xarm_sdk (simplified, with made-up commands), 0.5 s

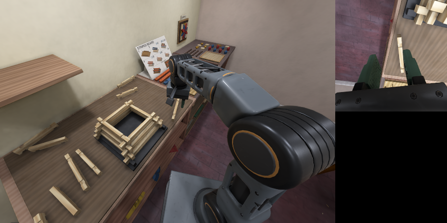R 414 214 1023, 0 0 -100, 1 100 0, 41. Base. Camera 17 182 1398, 66 13 -74, 20 -98 0
arm.set_servo_cartesian([413.8, 213.7, 1023.4, -179.8, -0.2, 179.6])
arm.set_gripper_position(375)
base.move(0.0, 0.0, 0.0)

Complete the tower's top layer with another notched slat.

arm.set_servo_cartesian([413.7, 213.6, 1023.4, -179.8, -0.2, 179.6])
base.move(-25.7, -3.8, 17.4)
